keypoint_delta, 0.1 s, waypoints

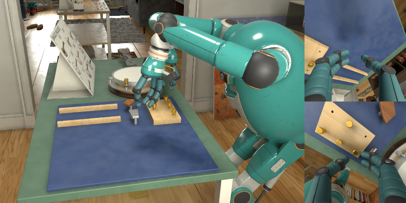R 55 466 1205, 0 100 -1, -75 0 66, 28, tips 0 -23 145, 12 22 146, -12 22 146. L -27 432 966, -29 96 -8, -62 -25 -74, 28, tips 0 23 146, 12 -22 147, -12 -22 147. Base. Camera 568, 0 41 91, 100 0 0

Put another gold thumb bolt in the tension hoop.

R503531501494499505505499495t500504499i500497499m500498499 L500500500497499497503501503t500500500i500502500m500500500 B500499500
